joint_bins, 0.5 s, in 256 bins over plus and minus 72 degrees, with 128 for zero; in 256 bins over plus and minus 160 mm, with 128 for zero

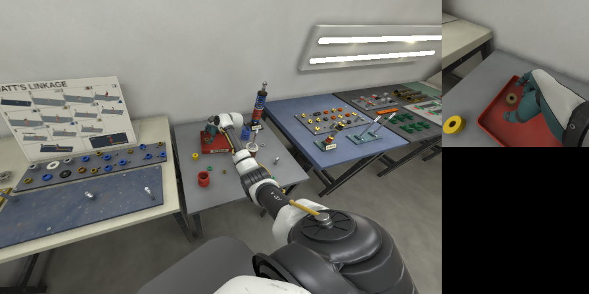R joints 40 21 69 37 -66 10, 652 -331 47, 7 42 -91, 98 -18 -1, 47, tips 15 4 124, 15 90 125, 7 43 71, -10 41 61, -22 39 56. Torso joints 278. Base. Head -32 43. Camera 106 -48 636, 56 -39 -74, -53 -85 5

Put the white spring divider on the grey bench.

143 138 135 144 100 120 129 128 128 128 128 128 128 128 129 129 128 128 130 128 128 129 128 128 128 128 128 128
